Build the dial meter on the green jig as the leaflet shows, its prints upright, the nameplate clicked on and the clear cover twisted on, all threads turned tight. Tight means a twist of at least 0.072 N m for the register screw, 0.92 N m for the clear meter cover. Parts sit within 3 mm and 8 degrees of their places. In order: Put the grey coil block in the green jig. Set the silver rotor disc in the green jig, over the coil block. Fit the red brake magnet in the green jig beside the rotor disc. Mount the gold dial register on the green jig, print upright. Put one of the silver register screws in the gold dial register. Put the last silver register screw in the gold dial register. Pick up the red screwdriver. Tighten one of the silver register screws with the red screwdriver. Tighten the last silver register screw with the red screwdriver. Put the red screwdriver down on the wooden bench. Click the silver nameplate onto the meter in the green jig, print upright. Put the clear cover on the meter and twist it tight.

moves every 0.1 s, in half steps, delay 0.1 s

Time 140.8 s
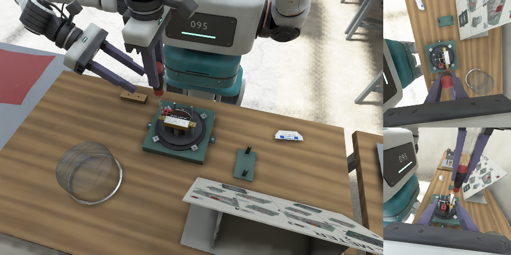C556 R467619366580556480475500403056e376598444 L481606356500600500484500401029e550535384

L500500500500488500500
hold
hold
L500506500
L498512499500504500500
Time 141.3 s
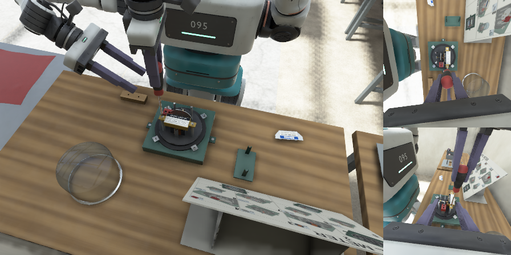C556 R467619366580556480475500403056e376598444 L481606356500600500489500401029e550535384

L500508497500526500500
L500506500500552500500
L501506498500584500500
L501506498500608500500
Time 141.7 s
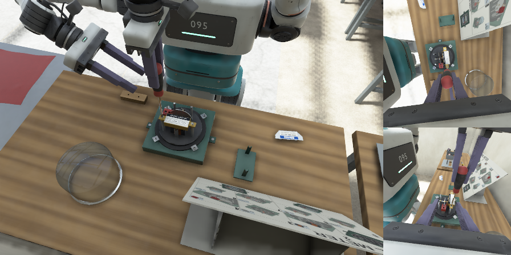C556 R467619367580556479475500403056e376598444 L480607356500600500463500407029e552537380

L500506497500618500500
L500506497500620500500
L500506497500620500500
L500506497500620500500
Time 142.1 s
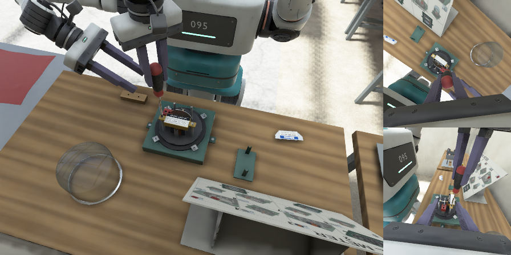C556 R467619367580556479475500403056e376598444 L480607356500600500405500468029e554542370

L500506497500622500500
L500506497500622500500e503528464
L500506497500620500500
L501506498500620500500
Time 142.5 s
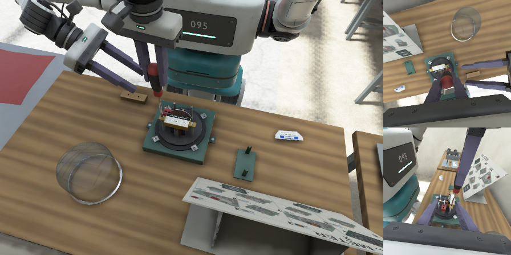C556 R467619366580556479475500403056e376598444 L480607356500600500416500555029e554548362

L501506498500622500500
L500506497500622500500e497530472
L500506497500620500500
L500506500500620500500
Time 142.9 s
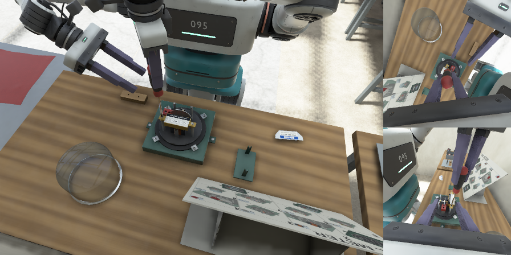C556 R467619367580556479475500403056e376598444 L480607356500600500491500600029e554555356

L500506500500620500500
L501506498500620500500e495528481
L501506498500622500500e497512490
L501506498500622500500e498508496
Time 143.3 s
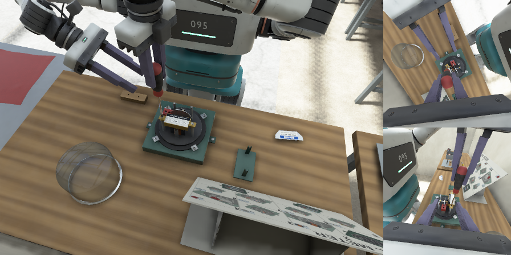C556 R467619366580556479475500403056e376598444 L480607356500600500572500570029e553559352

L500506500498620499500e500502500
L500506500498612499500e498504499
L501496498500572500500
L501488498500520500500e501484511
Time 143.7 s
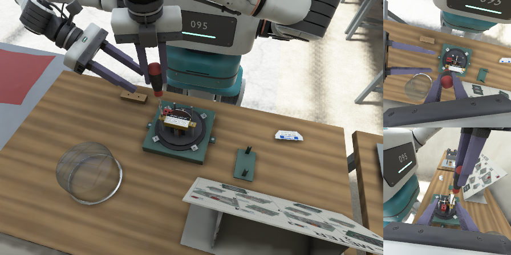C556 R467619367580556479475500403056e376598444 L480607356500600500600500494029e552560352

L500486500500456500500e506464525
L499492502500406500500e504464527
L498500499500384500500e504470524
L500502497500382500500
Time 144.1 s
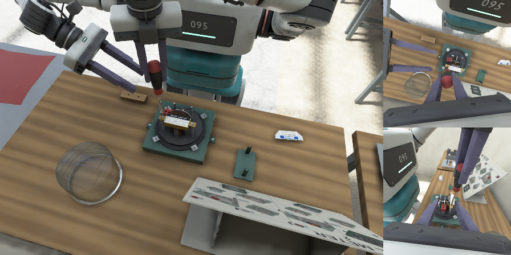C556 R467619367580556480475500403056e376598444 L480605356500600500593500536029e554553357

L500500500500382500500
L500500500500382500500e503470528
L500500500500380500500
L500500500500380500500
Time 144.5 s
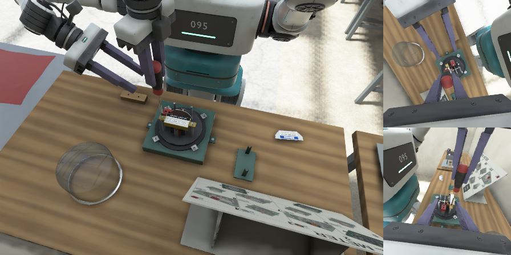C556 R467619366580556480475500403056e376598444 L480605356500600500530500595029e554547363

L501500498500382500500
L501500498498382499500
L500500500498380499500
L500500500500380500500
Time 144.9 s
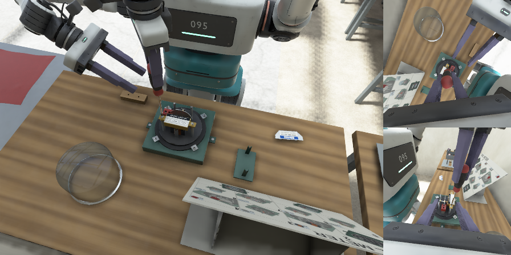C556 R467619366580556480475500403056e376598444 L480606355501600500444500583029e554542370

L500500500499382502500
L501500498498382499500e491474547
L502500501500382500500
L500498500500382500500e493488528
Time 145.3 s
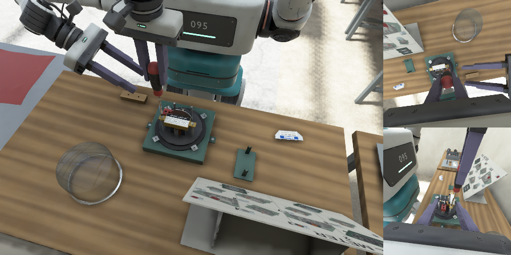C556 R467619366580556480475500403056e376598444 L480606355500600500400500508029e552537378

L500500500500380500500e497498510
L500500500500380500500e498500503
L502500501500382500500e499498502
L502500501500386500500e499498502
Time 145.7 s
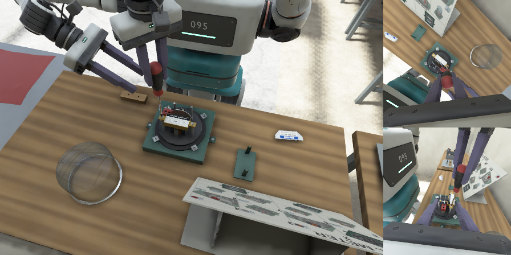C556 R467619366580556480475500403056e376598444 L480606355500600500431500427029e552536380

L502500501501406498500
L500500500501432498500
L500500500500462500500
hold
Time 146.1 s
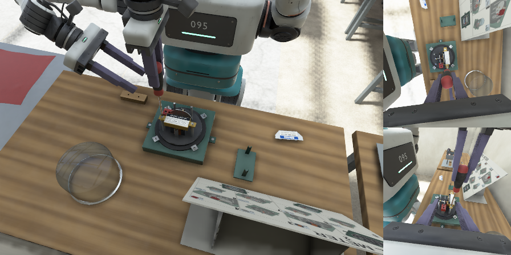C556 R467619366580556480475500403056e376598444 L480606356500600500487500401029e550536383

L500500500
hold
hold
L500506500
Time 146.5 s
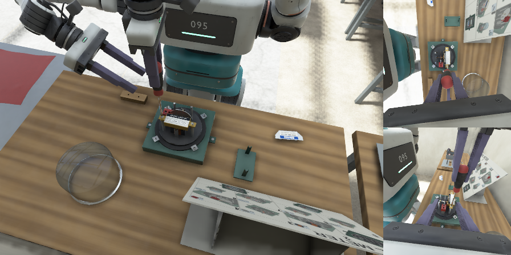C556 R467619366580556480475500403056e376598444 L480606356500600500489500401029e550535383

L500512500500504500500
L500510500500524500500
L500506500500552500500
L500506500500584500500
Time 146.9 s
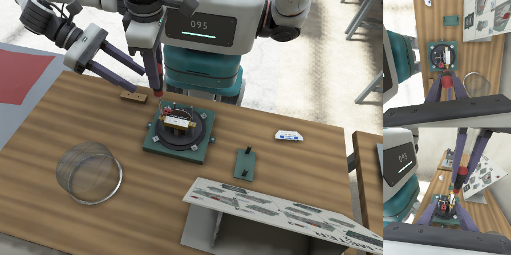C556 R467619367580556479475500403056e376598444 L480607356500600500477500403029e551536380

L501506498500608500500
L500506497500618500500
L500506497500620500500
L500506497500620500500
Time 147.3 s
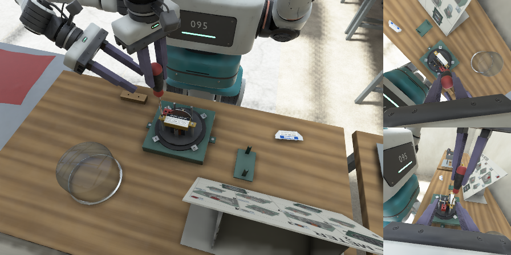C556 R467619367580556479475500403056e376598444 L480607356500600500414500448029e554541371

L500506497500620500500
L500506497500620500500e505528465
L500506497500620500500
L500506497500620500500
